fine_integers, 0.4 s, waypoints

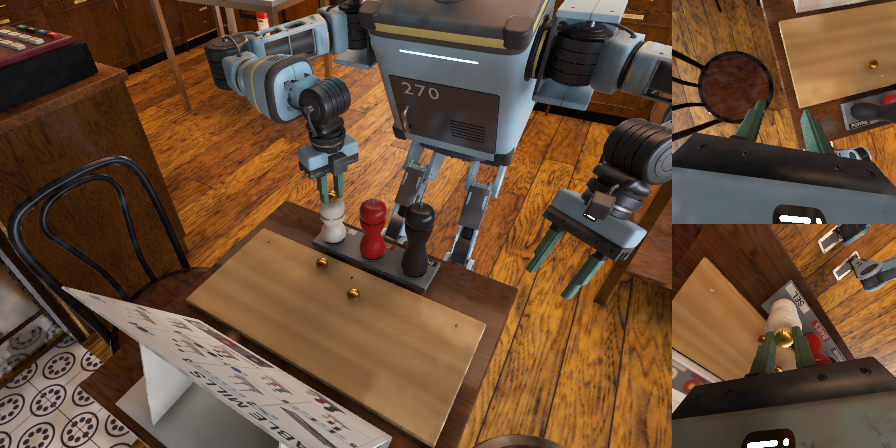R 444 -99 900, 0 0 -100, -90 43 0, 24. L 503 337 946, 43 -21 -88, -43 -90 0, 50. Base. Camera 1007 301 1430, -61 -43 -66, -54 84 -5
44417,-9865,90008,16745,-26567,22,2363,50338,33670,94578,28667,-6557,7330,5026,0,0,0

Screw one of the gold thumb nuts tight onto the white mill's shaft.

44405,-9865,90002,4178,-31121,3,827,50337,33670,94584,28668,-6558,7332,5027,16,15,-1
